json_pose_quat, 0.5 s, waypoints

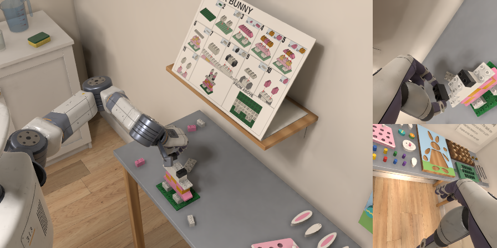R 444 -238 1027, 0 0 -100, 100 0 0, 96, tips 15 -12 123, 21 106 124, 4 106 125, -13 107 122, -28 104 102. L 461 341 967, -14 27 -95, -89 -47 0, 16, tips 15 -24 124, 16 -64 126, 6 -45 63, -10 -43 56, -22 -42 51. Base. Camera 449 -612 1944, 4 75 -66, 100 -6 0
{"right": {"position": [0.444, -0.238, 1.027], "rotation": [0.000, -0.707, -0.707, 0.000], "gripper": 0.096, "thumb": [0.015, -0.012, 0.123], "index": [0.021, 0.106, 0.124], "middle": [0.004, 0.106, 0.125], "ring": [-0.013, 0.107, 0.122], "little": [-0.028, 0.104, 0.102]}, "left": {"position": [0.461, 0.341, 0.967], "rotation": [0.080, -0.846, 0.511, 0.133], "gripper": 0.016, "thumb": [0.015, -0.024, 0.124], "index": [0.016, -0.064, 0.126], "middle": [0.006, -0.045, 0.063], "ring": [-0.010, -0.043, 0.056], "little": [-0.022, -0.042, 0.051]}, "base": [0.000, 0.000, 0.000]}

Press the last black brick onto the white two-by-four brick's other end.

{"left": {"position": [0.462, 0.348, 0.957], "rotation": [0.078, -0.861, 0.482, 0.138], "gripper": 0.000, "thumb": [0.018, -0.047, 0.118], "index": [0.019, -0.042, 0.118], "little": [-0.021, -0.042, 0.051]}}
